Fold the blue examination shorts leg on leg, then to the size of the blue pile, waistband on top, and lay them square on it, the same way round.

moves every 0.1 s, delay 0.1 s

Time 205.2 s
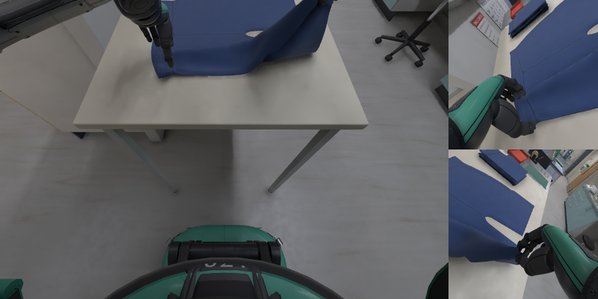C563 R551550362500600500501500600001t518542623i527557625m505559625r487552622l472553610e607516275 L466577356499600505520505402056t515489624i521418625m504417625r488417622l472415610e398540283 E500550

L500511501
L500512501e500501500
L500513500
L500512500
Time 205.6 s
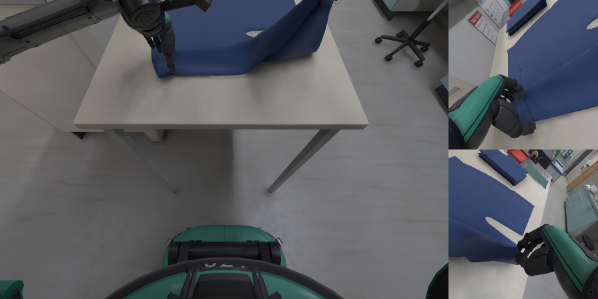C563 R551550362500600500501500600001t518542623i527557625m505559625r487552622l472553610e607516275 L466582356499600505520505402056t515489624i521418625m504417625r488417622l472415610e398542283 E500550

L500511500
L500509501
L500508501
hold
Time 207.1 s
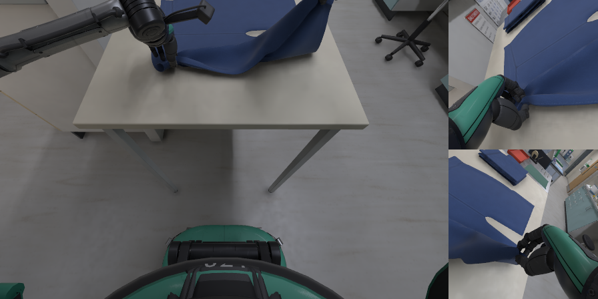C563 R551550362500600500501500600001t518542623i527557625m505559625r487552622l472553610e607516275 L466587357499600505520505402006t518454616i520436623m504429623r488425622l472424610e398544283 E500550

L499500501t498511505i500498501m500499501r500503500l500503500
L499500502t498515505i500495501r500499500l500499500
L499500502t498519505i501490502m500494502r500494500l501494500
L500500501i501494502m500497502r500497500l501497500
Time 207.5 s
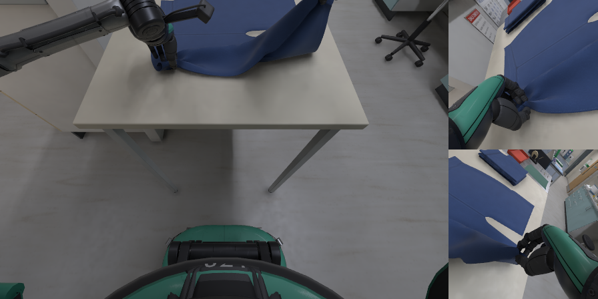C563 R551550362500600500501500600001t518542623i527557625m505559625r487552622l472553610e607516275 L466587358499600505520505402016t516464622i520435624m504431624r488432622l472430610e399544283 E500550

L500500501t500510501i501494501m500497501r500497500l500497500
L500501501i500499500m500500501r500501500l500501500
L500501501t500505500i500501499
L500501501t500501500i500503499m500502500r500502500
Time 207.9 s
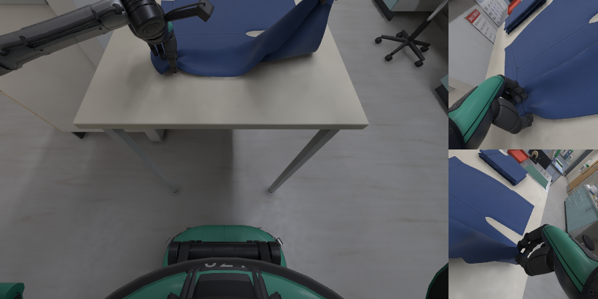C563 R551550362500600500501500600001t518542623i527557625m505559625r487552622l472553610e607516275 L466587359499600505520506402034t515477624i521428626m504428625r488428622l472426610e399543284 E500550

L500501501t501493499i500504499r500506500l500505500
L499501501t502482496i499508498m500504498r500505500
L499501502t503469490i499514496m500507497
Lt503467486i499517495m500509497r500502500l500503500
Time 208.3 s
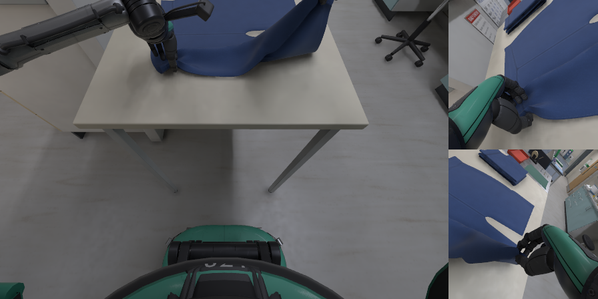C563 R551550362500600500501500600001t518542623i527557625m505559625r487552622l472553610e607516275 L466587359499600505520505402025t516472623i521432624m504431625r488433622l472430610e399544284 E500550

Lt502481492i500511497r500502500l500503500
Lt500495499i500507499m500503500r500504500l500504500
Lt499503503i500505500m500501501r500504500l500504500
Lt499506504i500503500m500500501r500504500l500504500
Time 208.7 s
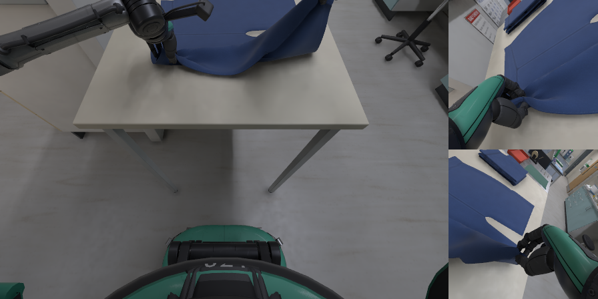C563 R551550362500600500501500600001t518542623i527557625m505559625r487552622l472553610e607516275 L466587360499600505520505402000t517452617i521438623m504438623r488436622l472434610e399544284 E500550

Lt499507504m500500501r500504500l500504500
Lt499507503i500501500
Lt499506502i500500501m500500501r500503500
Lt500505502i500499501l500502500
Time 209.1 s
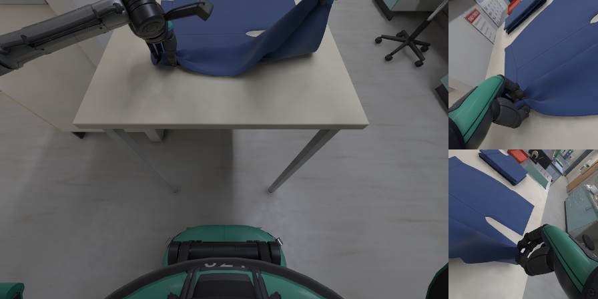C563 R551550362500600500501500600001t518542623i527557625m505559625r487552622l472553610e607516275 L466587360499600505520506402005t516459622i521440624m504438624r488440622l472439610e399544284 E500550

L500500500t500504501
Lr500501500
hold
Lt500501501
hold
Lt500502501i500498501m500499501r500499500l500499500
L500500501t500503501r500496500l500496500
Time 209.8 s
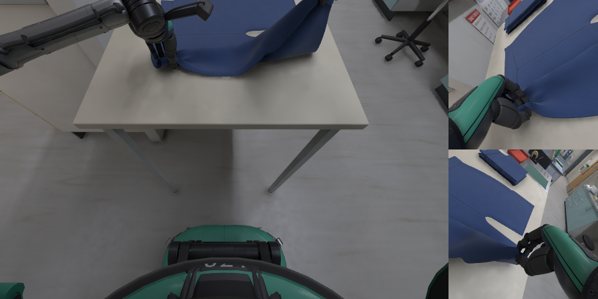C563 R551550362500600500501500600001t518542623i527557625m505559625r487552622l472553610e607516275 L466587360499600505520506402011t515465624i521440625m504438624r488443622l472441610e399544284 E500550

Lt500504500i500497500m500498500r500494500l500494500
L499501501t500504500i500498500m500498500
L499501501t500501500i501500500m500501500r500499500l500499500
Lt500499500i500499500m500499501r500502500l500502499
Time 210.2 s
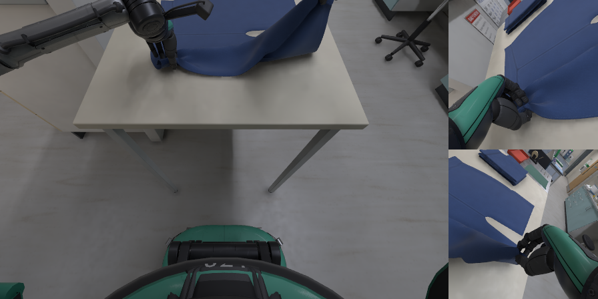C563 R551550362500600500501500600001t518542623i527557625m505559625r487552622l472553610e607516275 L466587360499600505520506402016t515468624i521437625m504437625r488437622l472435610e399543284 E500550

Lt500490498i500504499m500501500r500504500l500505499
L500501501t501481494i499508497m500503498r500504500
Lt502476491i499512496m500506498
Lt504472486i499515494m500508497
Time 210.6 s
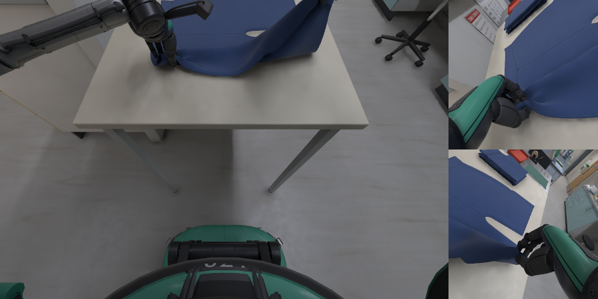C563 R551550362500600500501500600001t518542623i527557625m505559625r487552622l472553610e607516275 L466587360499600505520505402002t516458622i521442624m504440624r488441622l472439609e399544284 E500550

L500499500t504473485i500516494m501507498r500501500l500501500
Lt505471483i500518493m501508497r500501500
L499500501t505471482i499520492m501508497r500502500l500502500
L499500502m500509496r500502500l500502500
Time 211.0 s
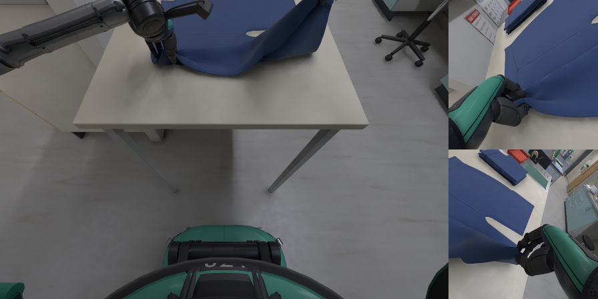C563 R551550362500600500501500600001t518542623i527557625m505559625r487552622l472553610e607516275 L466587361499600505520505402000t517453620i522441625m505442624r488443622l472441609e399544284 E500550

Lt504472483i498522491m500509496r500502500l500502500
Lm500510496l500502500
Lr500501500
Lt506472483i503523490r500501500
Ll501501500
Lr500501500
Lm502510496
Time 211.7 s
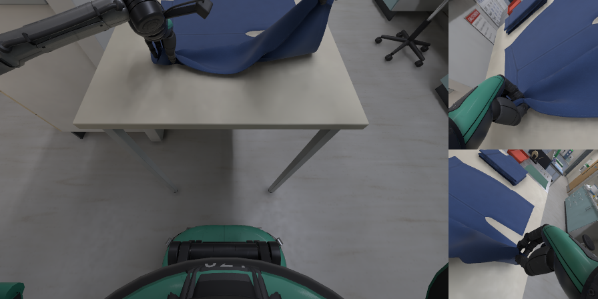C563 R551550362500600500501500600001t518542623i527557625m505559625r487552622l472553610e607516275 L465587361499600505520506402000t514453620i516440625m503442624r488446622l473444609e399544284 E500550

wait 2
Lt506471482
L500499501
R500499501 L499495501500501500500r500501500
R500498502 L498492502500502500500i503524490
R500498502 L498490503500502500500m500511495
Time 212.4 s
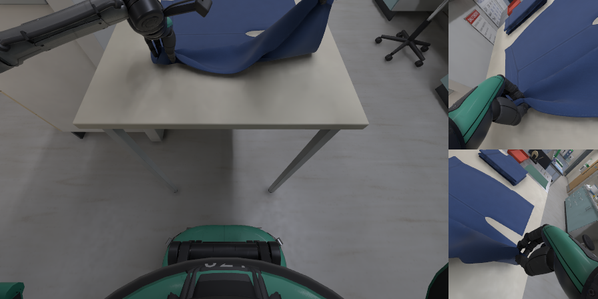C563 R551550362500600500501500600001t518542623i527557625m505559625r487552622l472553610e607516275 L465586361499600505519505402000t515452620i517440625m504442625r488446622l473444609e399543284 E500550

R499498502 L498490503499502500500
R500498502 L498490503499502499500l500501500
R500498502 L497491503500503499500t504471482m501510495r500501500
R500498502 L497491503500503500500i500525489
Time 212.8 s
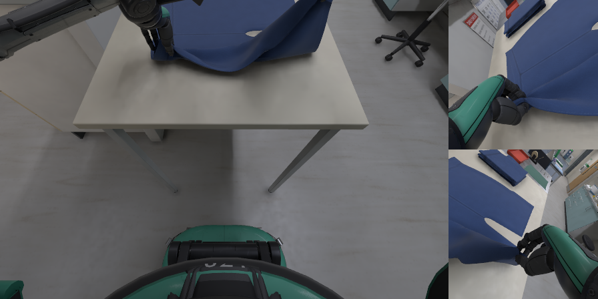C563 R551549363500600500501500600001t518542623i527557625m505559625r487552622l472553610e607516275 L464582363500600504516504401000t517452620i520440625m503444624r488447622l473445609e399542284 E500550

R500497503 L497490503500503500500
R500497503 L498490504499502500500t504471482l500501500
R500498503 L497490504499502500500
R500498503 L498490504499503500500e499492500
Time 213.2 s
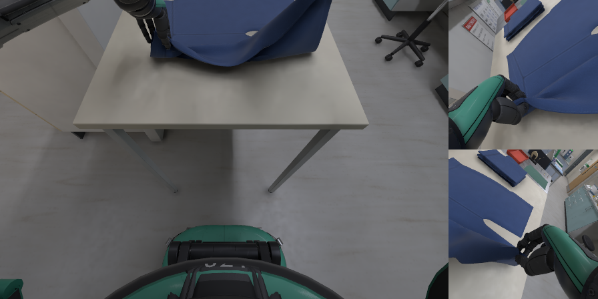C563 R551548364500600500501500600001t518542623i527557625m505559625r487552622l472553610e606515276 L463578364500600503512503401000t517452621i519440626m503444624r488448622l473446609e398540284 E500550

R500497503 L497490504500503500500t504471481m501510495r500501500
R499497503 L497490504500503500500
R499498503 L496490504499503500500
R500498503 L496490505499503500500
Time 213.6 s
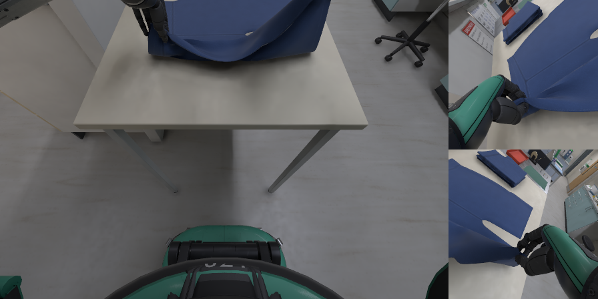C563 R551548366500600500501500600001t518542623i527557625m505559625r487552622l472553610e605515277 L462575366500600503508503400000t517452621i519440626m503444624r488448622l473446609e398538284 E500550

R501498502 L497490505499504500500
R500498502 L497489505499504500500
R500497502 L497489505499503500500
L497489506499503500500
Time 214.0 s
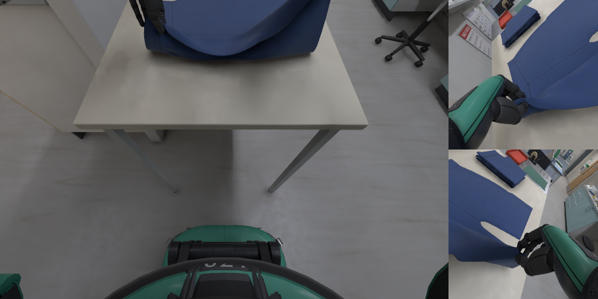C563 R551547367500600500501500600001t518542623i527557625m505559625r487552622l472553610e604515278 L460571368500600501502501400000t517451621i519440626m503444624r488448622l473446609e398537284 E500550

L497492505500503500500
R500499500 L498495502
L499498500
hold
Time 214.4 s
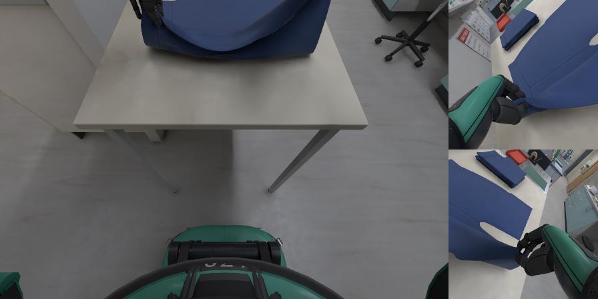C563 R551547368500600500501500600001t518542623i527557625m505559625r487552622l472553610e604515278 L460568370500600500499500400000t517451621i519440626m503444624r488448622l473446609e399536285 E500550

hold
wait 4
R501499501 L499499500
R501498502 L497497500
R502496502 L496496500
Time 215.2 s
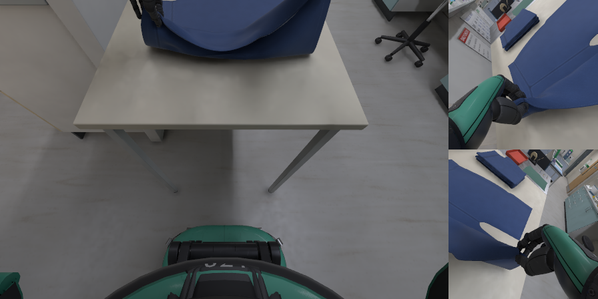C563 R551547368500600500501500600001t518542623i527557625m505559625r487552622l472553610e604515278 L460568370500600501499501400000t517451621i519440626m503444624r488448622l473446609e399536285 E500550

R502495503 L495495500
R502495503 L495495500
R502496503 L495495501
R503497503 L496496501
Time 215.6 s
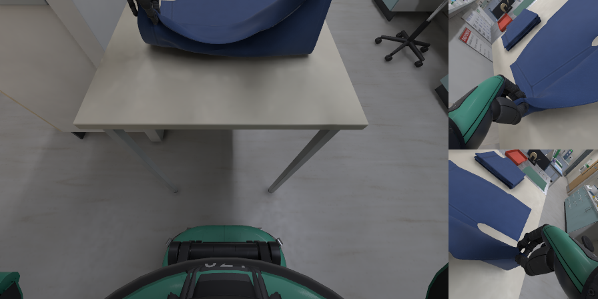C563 R552545369500600500501500600001t518542623i527557625m505559625r487552622l472553610e603515279 L458566370500600501499501400000t517451620i519440626m503444624r488448622l473446609e398535284 E500550

R502497502 L497496500
R501498501
hold
hold
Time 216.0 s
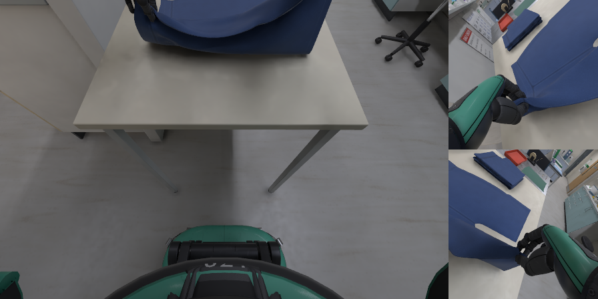C563 R553544370500600500501500600001t518542623i527557625m505559625r487552622l472553610e603514279 L457565370500600501499501400000t517451620i519440626m503444624r488448622l473446609e398535284 E500550

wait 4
B501500500
B504500500
B509500500
B515500500
L499501502499500500500 B520500500
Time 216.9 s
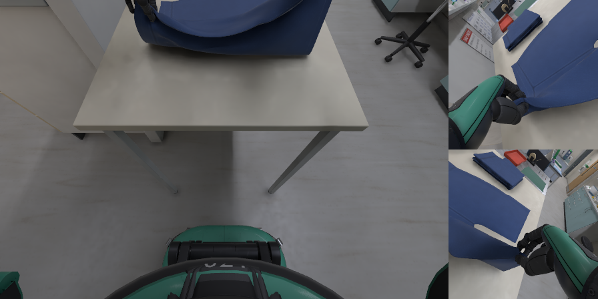C563 R553544370500600500501500600001t518542623i527557625m505559625r487552622l472553610e603515280 L457565371500600501499501400000t517451620i519440626m503444624r488448622l473446609e398535285 E500550

B524500500
B527500500
B531500500
L500499500 B534500500
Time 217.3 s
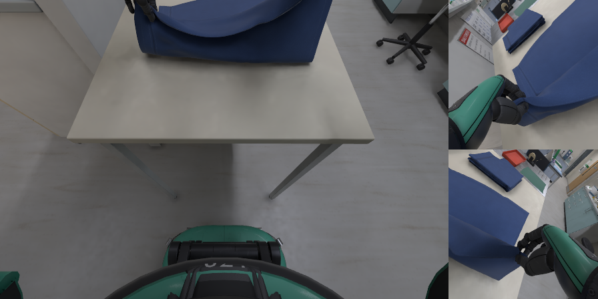C563 R553544370500600500501500600001t518542623i527557625m505559625r487552622l472553610e603514279 L456565371500600500499500400000t517451620i519440626m503444624r488448622l473446609e398535284 E500550

B536500500
B536500500
B537501500
B537501499
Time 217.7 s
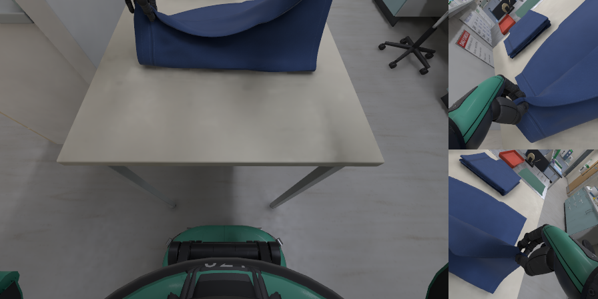C563 R553544370500600500501500600001t518542623i527557625m505559625r487552622l472553610e603514279 L456565370500600500499500400000t516451620i519440626m503444624r488448622l473446609e398534284 E500550

B536500499
B534500500
B532500500
B529500500
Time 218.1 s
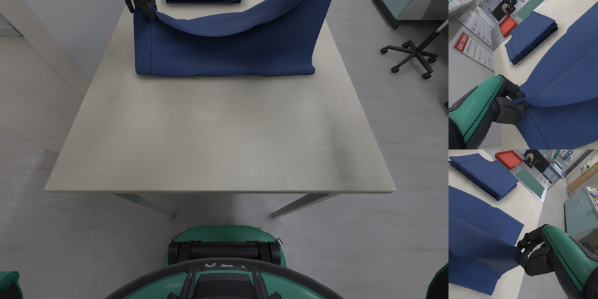C563 R553544370500600500501500600001t518542623i527557625m505559625r487552622l472553610e603514279 L456565370500600500499500400000t517451620i519440626m503444624r488448622l473446609e398534284 E500550

B525500500
B521500500
B517500500
B512500500
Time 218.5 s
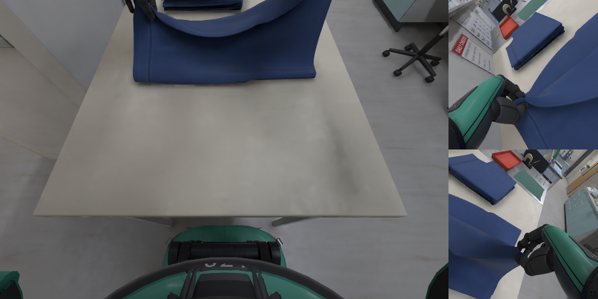C563 R553544370500600500501500600001t518542623i527557625m505559625r487552622l472553610e603514279 L456565370500600500499500400000t517451620i519440626m503444624r488448622l473446609e398534284 E500550

B506500500
hold
hold
hold
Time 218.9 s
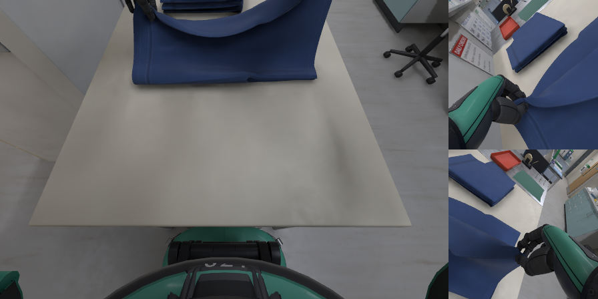C563 R553544370500600500501500600001t518542623i527557625m505559625r487552622l472553610e603514279 L456565370500600500499500400000t517451620i519440626m503444624r488448622l473446609e398534284 E500550

hold
hold
hold
hold
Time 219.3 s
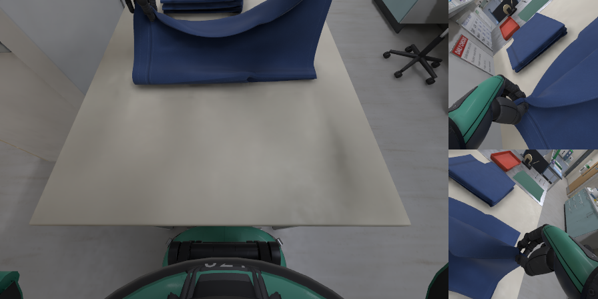C563 R553544370500600500501500600001t518542623i527557625m505559625r487552622l472553610e603514279 L456565371500600500499500400000t517451620i519440626m503444624r488448622l473446609e398534284 E500550

hold
hold
hold
R500504506 L500501502499500500500
